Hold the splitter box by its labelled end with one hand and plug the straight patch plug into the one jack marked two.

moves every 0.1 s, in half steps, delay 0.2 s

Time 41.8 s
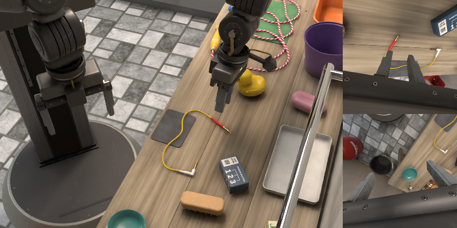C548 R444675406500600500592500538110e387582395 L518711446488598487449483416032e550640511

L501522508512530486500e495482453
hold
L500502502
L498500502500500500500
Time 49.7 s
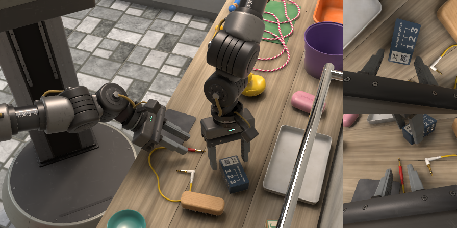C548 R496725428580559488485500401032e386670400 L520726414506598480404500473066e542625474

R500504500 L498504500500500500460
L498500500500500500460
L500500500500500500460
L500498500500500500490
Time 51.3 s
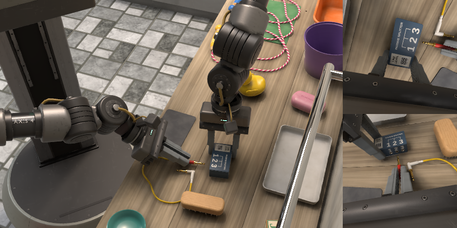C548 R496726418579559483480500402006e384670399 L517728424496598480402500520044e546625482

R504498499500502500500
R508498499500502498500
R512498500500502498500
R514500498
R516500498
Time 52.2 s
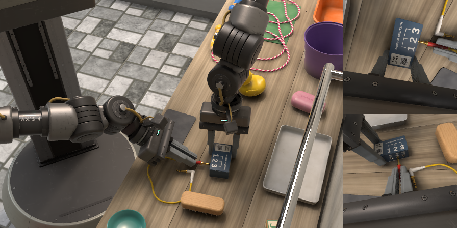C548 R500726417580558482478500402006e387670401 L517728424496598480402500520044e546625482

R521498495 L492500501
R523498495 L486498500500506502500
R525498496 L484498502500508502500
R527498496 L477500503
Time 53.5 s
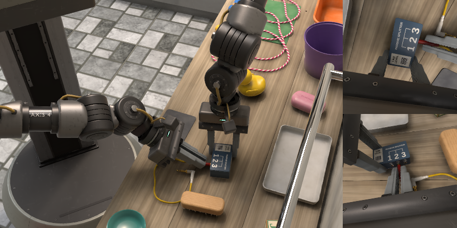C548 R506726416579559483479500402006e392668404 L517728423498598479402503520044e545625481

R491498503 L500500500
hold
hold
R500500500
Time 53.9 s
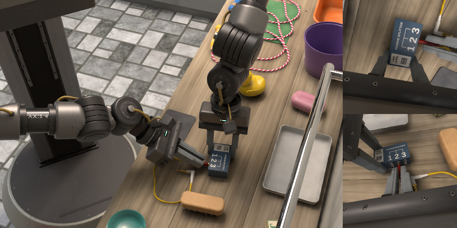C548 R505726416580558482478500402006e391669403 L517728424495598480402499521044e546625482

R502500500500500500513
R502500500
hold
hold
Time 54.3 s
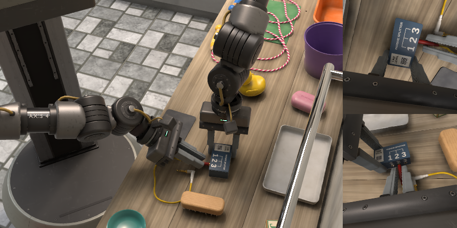C548 R505726416580558482478500402017e391669403 L517728424495598480402500521044e546625482

R496496499 L500500500500500500518
R481482503
R465462505
R452438509
R446420510 L498494500
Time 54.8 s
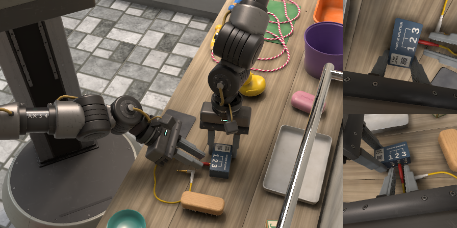C548 R504724416580558482478500402019e390668402 L517728424495598480402500520046e546625482

R454424509 L498476500
R467440505 L500454500
R483468504 L500428500
R494488501 L500412500e502444512
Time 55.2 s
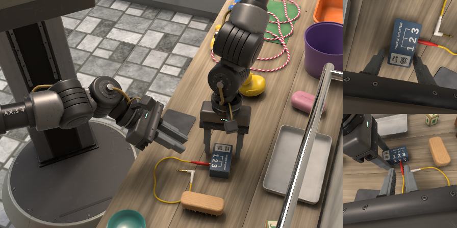C548 R494710418580558482478500402019e382664394 L517726423495598480402500520062e546624482

R500498502 L498420500
L500440500
L500470502
hold
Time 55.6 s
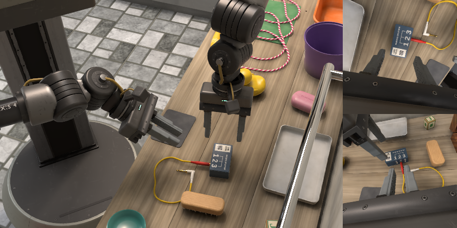C548 R492706419580558482478500402019e381663392 L517710423495598479402500520062e547614485

hold
hold
hold
hold
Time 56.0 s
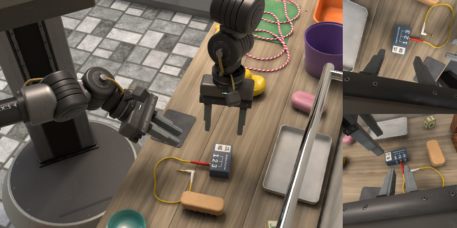C548 R492706419580558482478500402019e381663392 L517706424495598480402500520062e547612486

hold
hold
hold
hold
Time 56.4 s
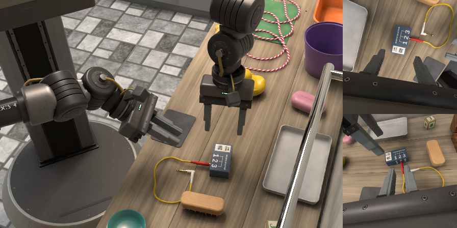C548 R492706419580558482478500402019e381663392 L517706424495598480402500520062e547612486

hold
hold
hold
hold
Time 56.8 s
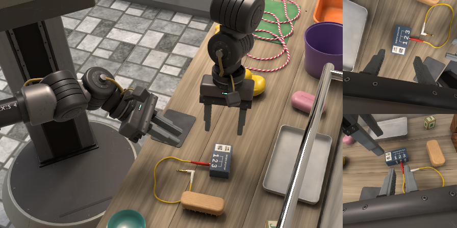C548 R492706419580558482478500402019e381663392 L517706424495598480402500520062e547612486

done
